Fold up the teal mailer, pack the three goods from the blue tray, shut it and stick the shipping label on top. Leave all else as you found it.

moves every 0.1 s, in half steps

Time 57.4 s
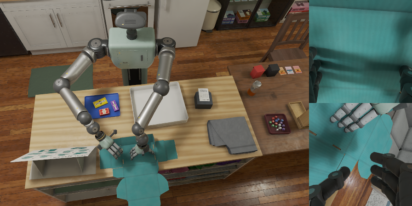C560 R456861364553573458558432455033t500474645i523524646m500524647r477524647e371806452 L497890374500600491599501513126t500575646i523423646m500425646r477426647e526795448

L547512542502516499500i500508503
L547512542502516499500i500509504m500501501
R501498502 L546512541502518499500i500510504m500502501
L546512541500518500500i500511504
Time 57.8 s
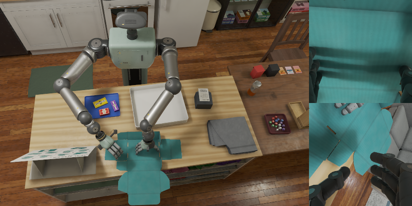C560 R456861364553574458558432455033t500474645i523524646m500524647r477524647e371806452 L505890382499600491600501501126t500575645i523422645m500425646r477426647e542790448

L542514539502514499500i500512504
L522520521502506499500t500501500i500512504
L502524503502500499500t500500501i500513504m500502501
L497526500502498499500t500499500
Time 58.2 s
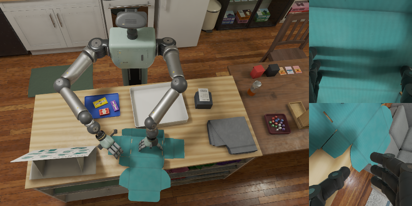C560 R456861364553573458558432455033t500474645i523524646m500524647r477524647e371806452 L509890385497600491600502495126t500577645i523424646m500426647r477426647e548789449

L500526500500498497500i500512504
Li500512504m500501500
Lt500496502
R502508499 Lt500495502m500500499
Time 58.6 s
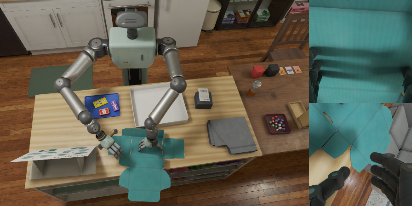C560 R456861364553574458558432455033t500474645i523524646m500524647r477524647e371806452 L509891385497600492600503495126t500579643i523425646m500427647r477426647e548789449

R496542498500498500500 Lt500494503i500512505
R493578497 Lt500493503
R492590496500498500500
R495586496 Lt500493503m500499500
